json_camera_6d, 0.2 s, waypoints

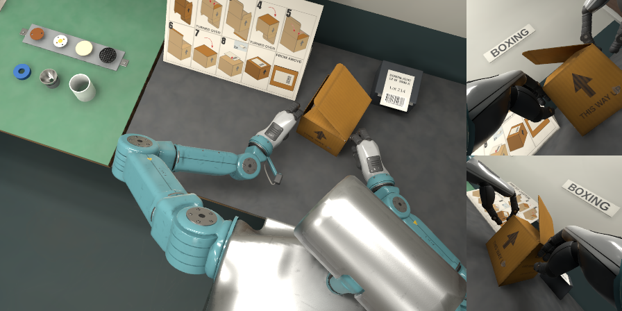R 323 -31 1255, -10 -35 93, -13 -93 -36, 14, tips 15 32 124, 21 60 125, 4 61 125. L 171 -105 1290, 46 -33 83, -41 74 52, 14, tips 15 -32 124, 21 -61 126, 4 -62 125. Base. Camera 2102, 0 -32 -95
{"right": {"position": [0.323, -0.031, 1.255], "rotation": [-0.987, 0.152, -0.045, -0.126, -0.925, -0.358], "gripper": 0.014, "thumb": [0.015, 0.032, 0.124], "index": [0.021, 0.060, 0.125], "middle": [0.004, 0.061, 0.125]}, "left": {"position": [0.171, -0.105, 1.290], "rotation": [0.789, 0.580, -0.204, -0.412, 0.745, 0.525], "gripper": 0.014, "thumb": [0.015, -0.032, 0.124], "index": [0.021, -0.061, 0.126], "middle": [0.004, -0.062, 0.125]}, "base": [0.000, 0.000, 0.000]}

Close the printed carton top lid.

{"right": {"position": [0.299, -0.009, 1.252], "rotation": [-0.978, 0.202, -0.060, -0.166, -0.915, -0.368], "gripper": 0.016, "thumb": [0.015, 0.032, 0.124], "index": [0.023, 0.065, 0.126], "middle": [0.004, 0.062, 0.125]}, "left": {"position": [0.166, -0.097, 1.288], "rotation": [0.695, 0.681, -0.230, -0.496, 0.686, 0.532], "gripper": 0.015, "thumb": [0.015, -0.032, 0.124], "index": [0.023, -0.062, 0.125], "middle": [0.004, -0.062, 0.125]}, "base": [0.000, 0.000, 0.000]}
